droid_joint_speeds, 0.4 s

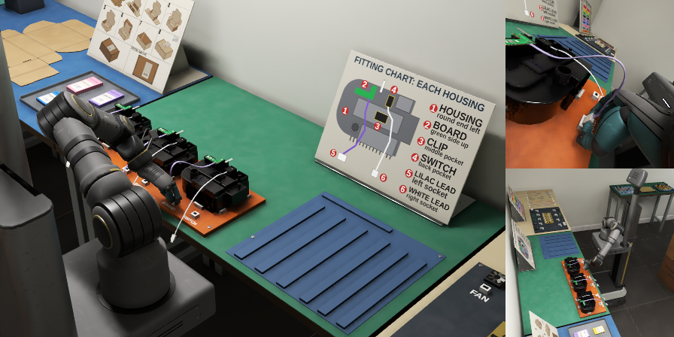R joints -87 63 -40 84 4 71 150, 359 280 20, 27 -6 -96, -5 -100 5, 2, tips 16 29 86, 15 49 91, 5 38 53. Torso joints 550. Base. Camera -512 -936 1079, 57 61 -55, 73 -69 -1

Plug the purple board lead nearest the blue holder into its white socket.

[-0.06, -0.03, -0.07, 0.04, 0.04, 0.02, -0.04, 0.92, -0.003, -0.032, 0.009, -0.008, 0.037, 0.018, 0.000, 0.000, 0.000, 0.004, 0.000, 0.000, 0.000]
